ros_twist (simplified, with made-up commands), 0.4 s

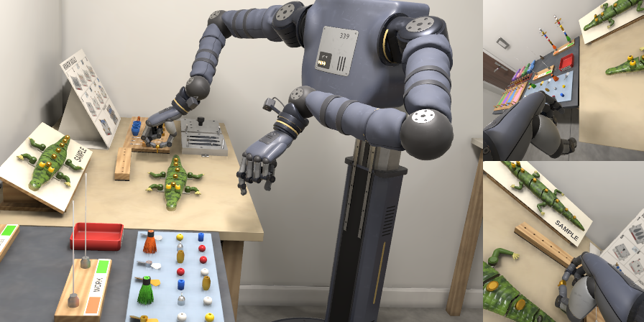R 396 -417 46, 4 -2 -100, 88 -47 4, 2, tips 17 34 106, 18 57 108, 7 45 62, -10 42 56, -22 42 51. L 420 100 103, 0 0 -100, -100 0 0, 34, tips 15 -13 124, 15 -80 125, 6 -43 74, -10 -41 66, -21 -39 60. Base. Camera 1177 1020 527, -58 -76 -29, -81 59 9

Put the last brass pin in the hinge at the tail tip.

right_twist: {linear: {x: -0.096, y: 0.057, z: 0.000}, angular: {x: 0.01, y: 0.01, z: -0.03}}
right_gripper: {position: 0.000}
right_thumb: {thumb_x: 0.000, thumb_y: 0.000, thumb_z: 0.000}
right_index: {index_x: 0.000, index_y: 0.000, index_z: 0.000}
right_middle: {middle_x: 0.000, middle_y: 0.000, middle_z: 0.000}
right_ring: {ring_x: 0.000, ring_y: 0.000, ring_z: 0.000}
right_little: {little_x: 0.000, little_y: 0.000, little_z: 0.000}
left_twist: {linear: {x: 0.000, y: 0.000, z: 0.000}, angular: {x: 0.00, y: 0.00, z: 0.00}}
left_gripper: {position: 0.034}
left_thumb: {thumb_x: 0.000, thumb_y: 0.000, thumb_z: 0.000}
left_index: {index_x: 0.000, index_y: 0.000, index_z: 0.000}
left_middle: {middle_x: 0.000, middle_y: 0.000, middle_z: 0.000}
left_ring: {ring_x: 0.000, ring_y: 0.000, ring_z: 0.000}
left_little: {little_x: 0.000, little_y: 0.000, little_z: 0.000}
cmd_vel: {linear: {x: 0.000, y: 0.000}, angular: {z: 0.000}}
